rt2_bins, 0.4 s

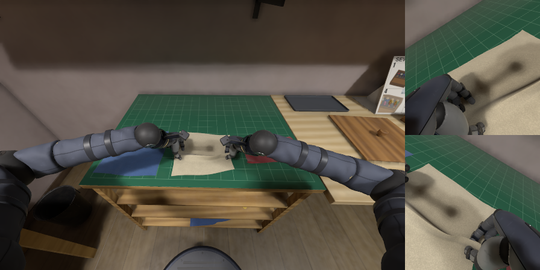R 496 -104 813, -4 23 -97, 100 7 -3, 0, tips 16 41 122, 16 56 123, 6 43 66, -10 41 59, -21 39 53. L 511 92 816, -8 -20 -98, -99 13 6, 21, tips 15 -22 124, 15 -72 125, 6 -43 74, -10 -41 66, -22 -39 59. Base. Head 0 45. Camera 131 0 1304, 71 0 -71, 0 -100 0

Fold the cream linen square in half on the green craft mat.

0 128 128 128 128 128 128 255 128 129 127 128 126 128 128 129 127 127 129 127 128 129 127 126 128 126 130 131 128 244 129 117 125 129 138 125 128 128 125 128 128 125 129 128 126 128 128 128 128 128
